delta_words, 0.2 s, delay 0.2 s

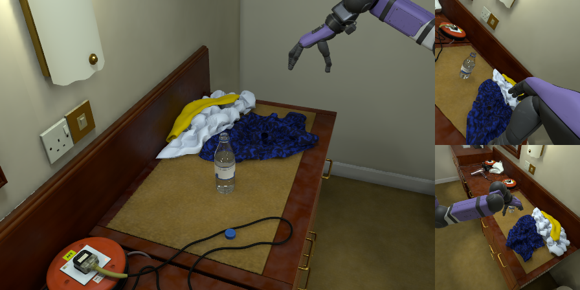R 273 485 1102, 0 100 0, -98 0 21, 93, tips 15 -10 122, 21 103 119, 4 105 123, -13 105 119, -28 101 98. Base. Camera 823, -2 57 82, 100 3 0

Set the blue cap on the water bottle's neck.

R near 1 tipaway 0 B513582629
